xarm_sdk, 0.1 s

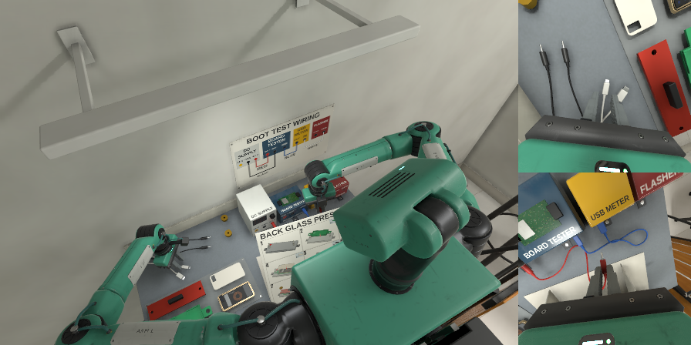R 445 -151 122, -9 -12 -99, -28 -95 14, 9. L 528 409 39, -12 -17 -98, -81 58 0, 23. Base. Camera -43 288 1108, 59 -24 -77, -43 -90 -5
right.set_servo_cartesian([445.0, -151.3, 121.5, 171.9, 3.2, -16.6])
right.set_gripper_position(72)
left.set_servo_cartesian([528.2, 409.4, 38.9, -179.9, -11.9, -125.5])
left.set_gripper_position(179)
base.move(0.0, 0.0, 0.0)

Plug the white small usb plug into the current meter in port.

right.set_servo_cartesian([449.7, -108.0, 103.9, 175.8, 1.9, -4.9])
right.set_gripper_position(4)
left.set_servo_cartesian([528.2, 409.2, 39.0, -179.9, -11.9, -125.5])
base.move(0.1, 0.0, 0.0)
